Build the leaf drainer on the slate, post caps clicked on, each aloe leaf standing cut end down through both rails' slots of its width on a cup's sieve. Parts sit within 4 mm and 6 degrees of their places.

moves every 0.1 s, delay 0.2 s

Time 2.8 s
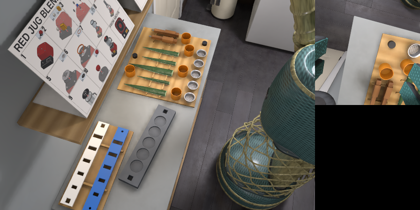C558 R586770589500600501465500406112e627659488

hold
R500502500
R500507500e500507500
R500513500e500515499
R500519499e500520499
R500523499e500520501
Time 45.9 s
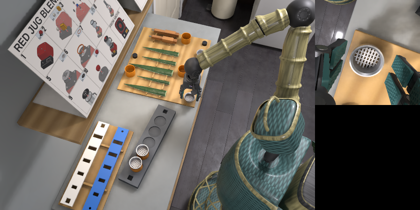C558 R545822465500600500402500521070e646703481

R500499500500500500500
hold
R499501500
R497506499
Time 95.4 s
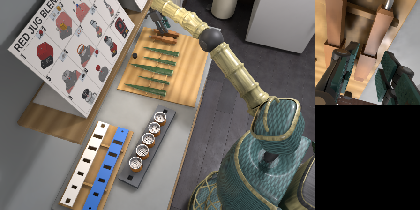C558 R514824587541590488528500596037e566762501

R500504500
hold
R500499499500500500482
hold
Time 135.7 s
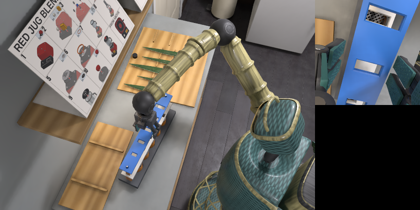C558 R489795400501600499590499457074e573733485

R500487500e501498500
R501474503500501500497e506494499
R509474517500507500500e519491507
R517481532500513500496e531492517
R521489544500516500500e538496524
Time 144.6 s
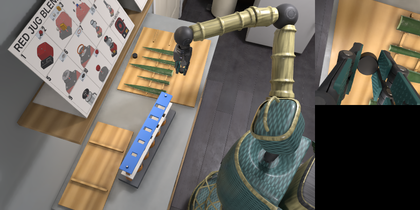C558 R530793481500600500407500536026e644731510

R476484454500513501500e471473476
R477484454499513501500e471474474
R477485454499513501500e471475472
R477488458500512501500e473479473
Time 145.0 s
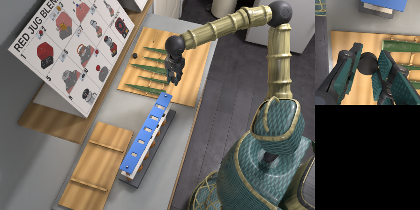C558 R521787463500600500414500551026e633722502

R484497470500508500500e480487482
R492507484500504500500e488495492
R497507495499502501500
hold
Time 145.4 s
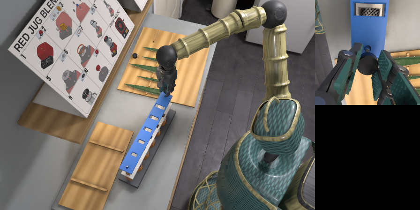C558 R511784445500600500424500566026e620713490

hold
hold
hold
R500501501
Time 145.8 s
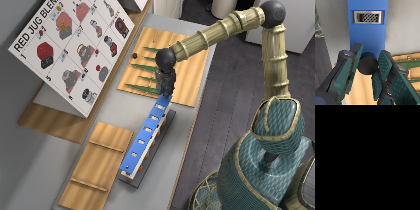C558 R511785444499600499425500566026e620713491

R501501501
hold
hold
R500500500
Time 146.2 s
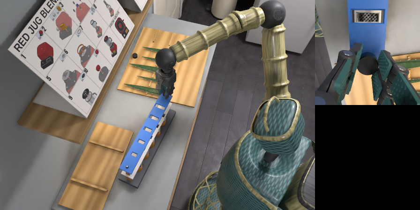C558 R511785445499600499425500566026e621713491

hold
R500502499
R500505498499500501500
R500508499498500502500
R500510500
R500511500
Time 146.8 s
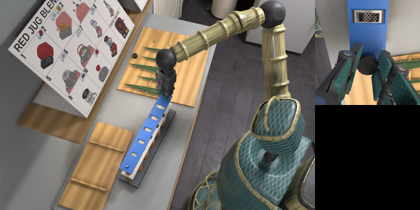C558 R511787444498600498425500566026e621714492

R499511499e497504503
R500510499e497504504
hold
hold
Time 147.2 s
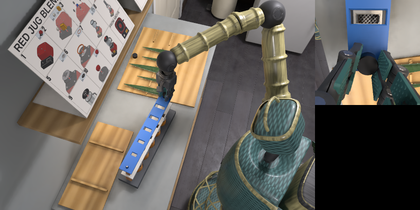C558 R511790444497600497425500566026e621715493

hold
R500503501
R500497501
R500496500
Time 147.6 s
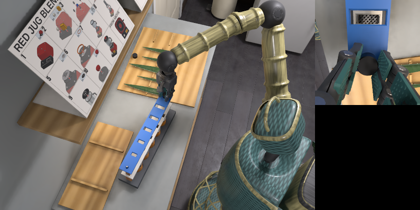C558 R511790444497600497425500566026e621715493

R500496499
hold
hold
R500502500
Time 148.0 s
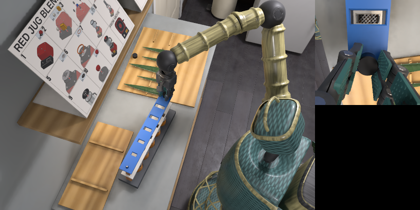C558 R511789444497600497425500566026e621714492

R500505500
hold
R500501500500500500518
hold
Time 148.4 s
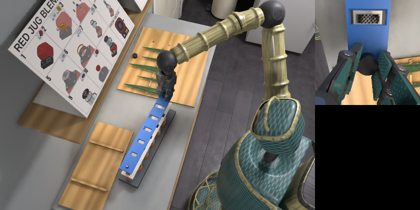C558 R511790444497600497425500566026e621714492

hold
R500499499
hold
hold
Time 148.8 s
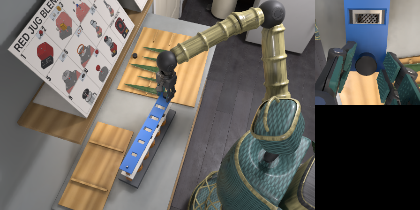C558 R511790444497600497425500566044e621714492

hold
R500487500e501500500
R499476502500498499500e503498498
R494478512501493499500e499502502
R489486523502487499500e495509508
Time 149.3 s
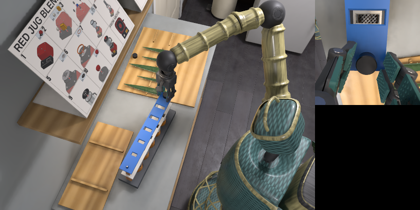C558 R511786444497600497425500566044e621714492

R486495530501483499500
R487500531501482499500
R487502530502482500500
R486502529502482500500e490514511
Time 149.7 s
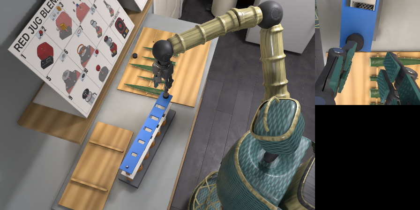C558 R506781455499600498413500549044e619719496

R486503530503482499500e489515512
R486505531503482500500e490514510
R486506530502482500500e492514509
R487506530502482500500e492514509
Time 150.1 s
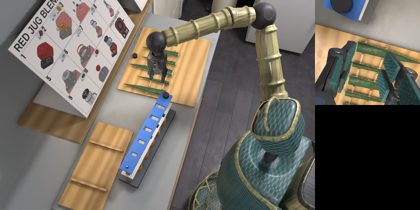C558 R500782469500600502403500523044e614725501

R486507531502482500500e492514509
R486509530502482500500e492514509
R486510530502482501500e493514509
R486511529502482501500e494515509
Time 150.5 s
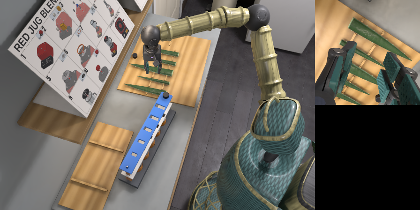C558 R494785483499600505400500495044e611732505

R486512530502482501500e494515509
R486513530503482501500e494515509
R486514530503482502500e495516509
R486515530502482502500e495517509
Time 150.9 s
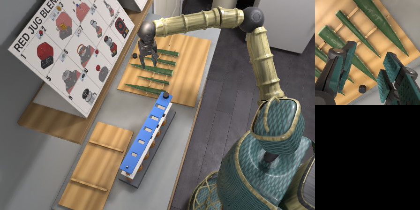C558 R488790497497600508405500468044e608739509

R487517530501482501500e495517509
R486518530502482502500e495517509
R486519529502482502500e495518509
R487520529502482502500e495519509
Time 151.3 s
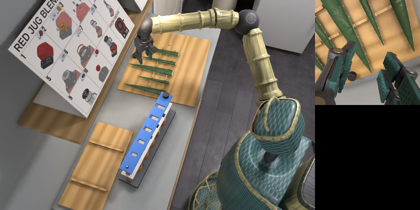C558 R482797511493599509418499443044e605746513

R486521530501482503500e495520509
R486522530501482503500e494520508
R486522529502483502500e493520507
R486523529502482502500
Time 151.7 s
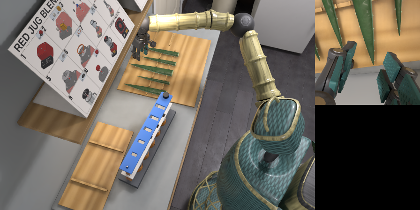C558 R477806524487599509437499422044e603755517

R486523528501482503500
R487522527501484503500
R491520519501489502500
R494517510501493501500e497514504
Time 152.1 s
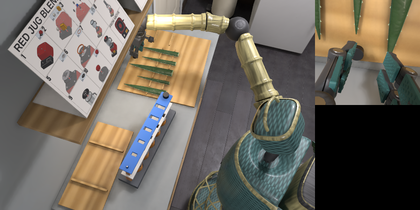C558 R471816538482598507460499408044e599764520

R497509503
hold
hold
hold
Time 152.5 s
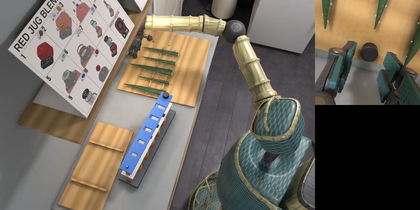C558 R469822543480598507469500405044e598768521

hold
hold
hold
R500499498
hold
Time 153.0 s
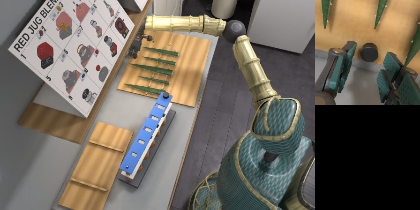C558 R469822542480598507468500405044e598768521

hold
hold
R501507499
R501514499
R501516500
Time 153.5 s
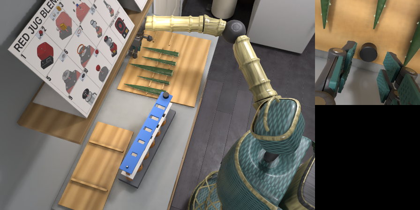C558 R469822542480598507468500405044e598768521

R500513499
R500507499
hold
hold
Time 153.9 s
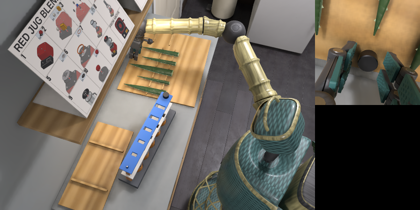C558 R469829542480598507468500405044e598770522

R500500500500500500478
hold
R500499499
hold
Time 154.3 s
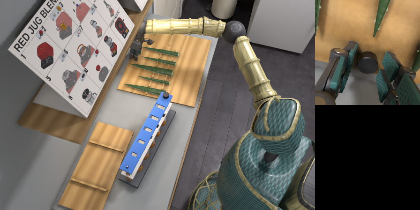C558 R469829542480598507468500405027e598770522

R500500499500500500493
hold
R500500500500500500504
hold
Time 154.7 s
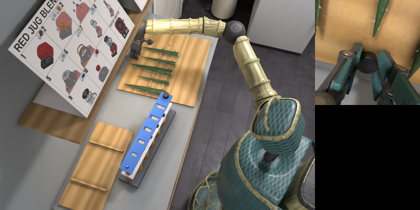C558 R469829542480598507468500405026e598770522

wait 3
R503490498
R507480497e508493500
R508475497e509493500
R507478497e507493500
R503488498
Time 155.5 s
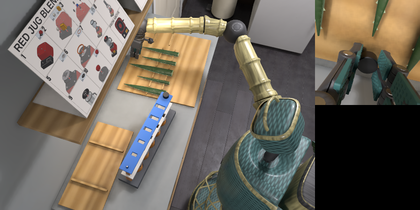C558 R471823541480598507468500405026e601767522

R501496499
hold
hold
R500494488500503500500
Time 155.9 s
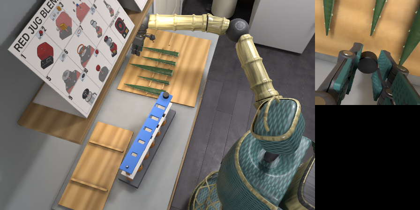C558 R472819541480598507468500405026e602766522

R500489475500507500500
R500485461501511500500
R500485452500513499500e498482491
R500485448500514499500e495482490
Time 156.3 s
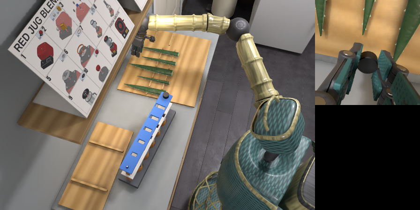C558 R472817536480598507464500407026e602763521

R499485448500515499500e493480488
R499485447500515499500e491479486
R500485447500515500500e490478484
R500485448500514500500e489478483
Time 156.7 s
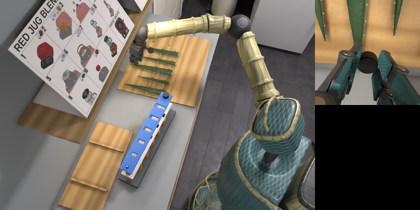C558 R472811514483598512445500417026e600754516

R500485448500514499500e486478481
R499486447500515499500e484478479
R499487447500515500500e484479478
R499487448500515500500e484479476
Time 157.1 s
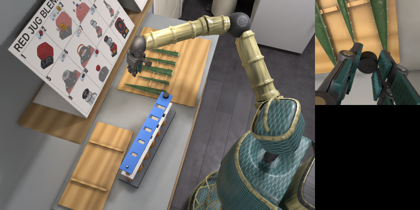C558 R471803487487598515425500433026e594742506

R500487447500515500500e483479474
R499487447500515500500e483479473
R499487447500515500500e482480472
R500488446499514500500e482481470
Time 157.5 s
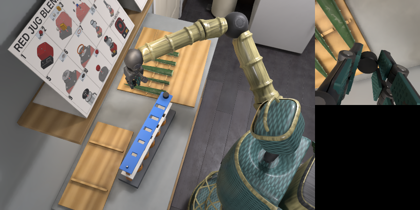C558 R471798463490598518412500452026e586732495

R500488446500514500500e483481468
R500488446500515500500e482482466
R499489446500515500500e482483465
R499490446500515500500e483484464
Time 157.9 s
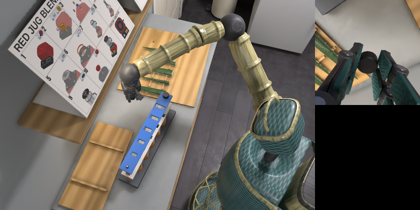C558 R471792440494598519404500473026e578723480

R500489447500515500500e484485463
R500489446499515500500e485486462
R500490446499515500500e485487461
R499490446500515500500e485488460
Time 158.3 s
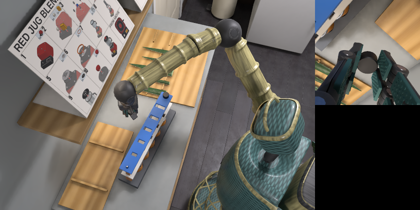C558 R470788416499598520400500497026e571716464

R499491447500515500500e486490459
R499491447500515500500e488491458
R500492446500514500500e488493458
R500492445500514501500e489494458
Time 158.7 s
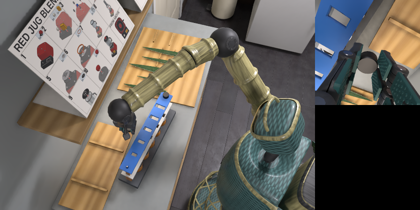C558 R469784392504598519402500520026e564712445

R500492446500515501500e490496457
R500491448500515500500e491497457
R500494452500513500500e492499461
R499504466499509500500e493502475
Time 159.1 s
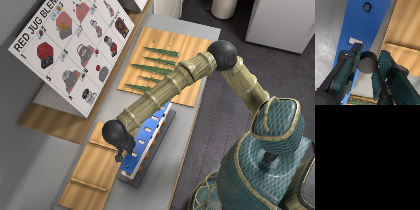C558 R469780368508598517409500542026e559710425

R500513484499505500500e491508495
R500510497e493507506
R500504500e497503504
Re499500501
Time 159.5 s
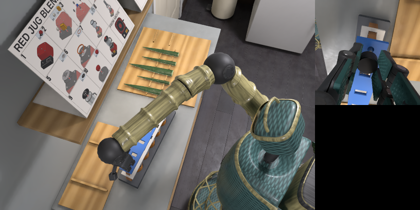C558 R469782355510598516415500552026e557711419

hold
hold
hold
R500499501
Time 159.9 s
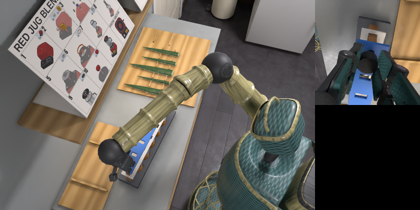C558 R469783355510598515415500552026e556712420

hold
R500500501
hold
hold
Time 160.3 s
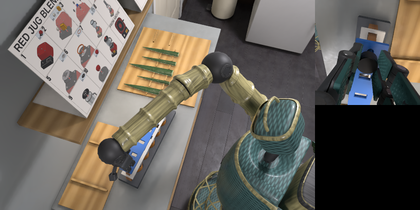C558 R469783355510598515415500552026e556712420

R499506501500500501500
R498512501499500502500
R498513500
R499512500e497504504
R500512500e496504504
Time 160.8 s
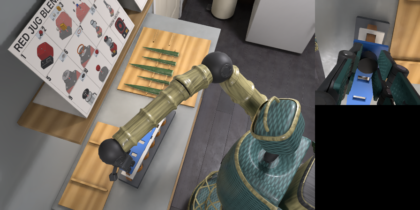C558 R468786356508599515415499552026e555712421

R500511500e497503502
R500510499e498502501
R500510499500500500500e499502500
Re499502501
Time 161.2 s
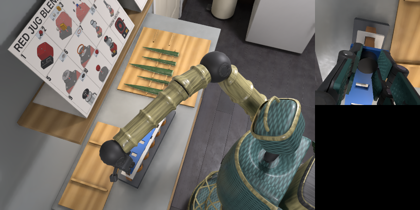C558 R468789356508599514415499553026e554713422

hold
R499508500
R499503500
R500497500
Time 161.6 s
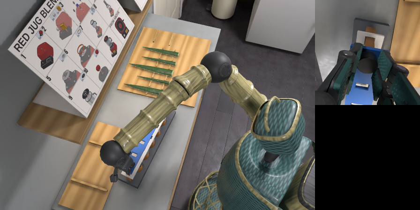C558 R468789356508599514415499553026e555713421

R500496500
hold
hold
hold
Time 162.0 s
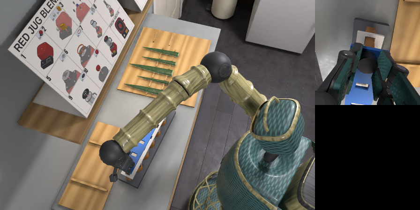C558 R468788356508599514415499553026e555712421

R500502500
R501505500
R500503499
R500501499500500500518
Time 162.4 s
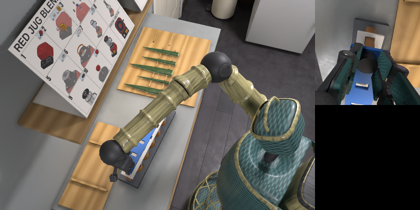C558 R468789356508599514415499553026e555712421

hold
hold
hold
hold
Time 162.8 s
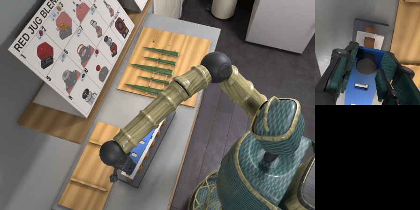C558 R468789355508599514415499553044e555712421

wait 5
R500487500e502499501
R501476504500501500500e505496503
R503477520501505500500e510493511
R505485538501510499500e515491517
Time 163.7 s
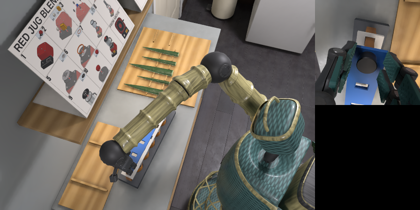C558 R468785356508599514415499553044e556712422

R506494548501512498500e522485512
R507499550502513498500
R507501550502514498500e521486510
R506502552502514498503e520487507
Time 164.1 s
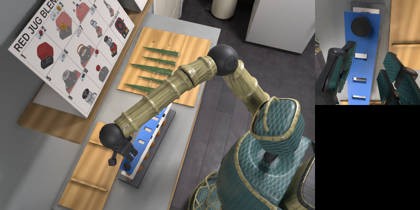C558 R470780370511598514422500563044e562708426

R507503553502513498500e518490510
R508505551502513498500e518489503
R507506551502514498500
R506507550502513499500e512494506
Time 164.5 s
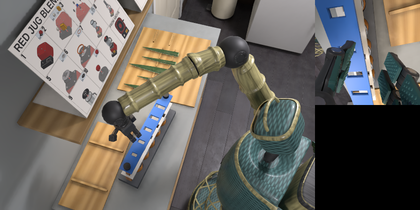C558 R474782396518598513439501579047e573701431

R506510551501513499500e510494499
R507510551501513498500e508494495
R507510549502513498500e504498502
R506513549502513498503e501499498
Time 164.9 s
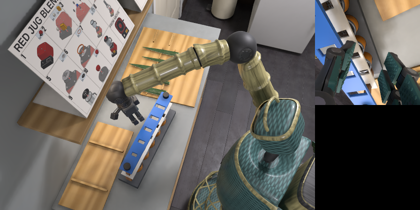C558 R477786419523597510457501590047e578698432

R506515550502513498500e498501497
R506515547501512498500e495501494
R506516547501512498500
R506517548502512498500e492506505
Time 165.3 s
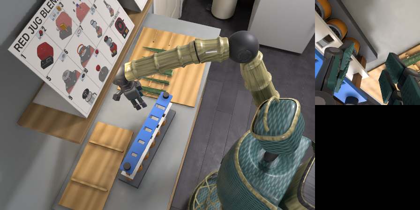C558 R480792441527596506476501597050e577699432

R506520548501512498500e488508499
R506520546501512498500e485509498
R505520545501512499500
R505522545501512499500e485513511
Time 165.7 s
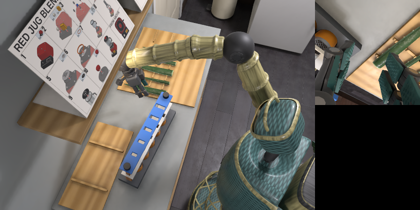C558 R484800462531595500495501600050e572702434

R506524547501512498500e481516507
R505523544501511498500
R505522543501511498500e483518514
R506522541500511498500e481519510
